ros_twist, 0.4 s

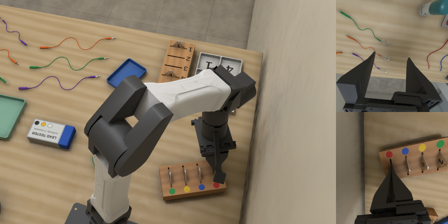R 261 -493 49, -15 -7 -99, -45 89 0, 1. L 397 296 113, -1 -2 -100, 0 100 -2, 75. Camera -87 -493 890, 47 16 -87, 32 -95 0

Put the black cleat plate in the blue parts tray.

right_twist: {linear: {x: 0.001, y: 0.000, z: 0.041}, angular: {x: 0.00, y: 0.00, z: 0.00}}
right_gripper: {position: 0.000}
left_twist: {linear: {x: 0.000, y: 0.000, z: 0.000}, angular: {x: 0.00, y: 0.00, z: 0.00}}
left_gripper: {position: 0.075}
